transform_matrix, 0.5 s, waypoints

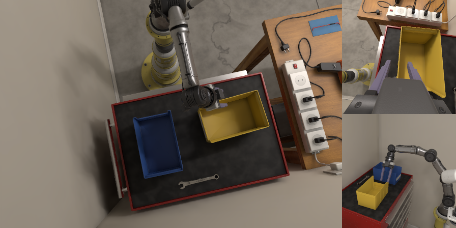R 470 130 166, -3 54 -84, 100 6 0, 44. Camera 591 -92 1042, -12 3 -99, 21 98 0
matrix: -0.049 0.998 -0.029 0.470 0.842 0.057 0.537 0.130 0.538 0.001 -0.843 0.166; gripper: 0.044

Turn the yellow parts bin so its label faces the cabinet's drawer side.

matrix: -0.047 0.998 -0.031 0.469 0.841 0.056 0.537 0.173 0.538 0.000 -0.843 0.100
